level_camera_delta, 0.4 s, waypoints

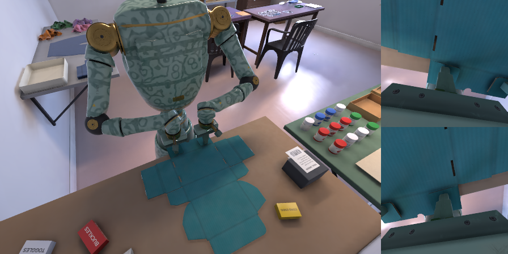R -88 703 507, 0 100 -1, -92 0 -39, 0. L 62 703 567, 3 100 0, -92 2 -40, 0. Base. Camera 723, -2 72 69, 100 2 0

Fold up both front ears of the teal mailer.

R469439486500501499500 L532440512501501501500 B500500500
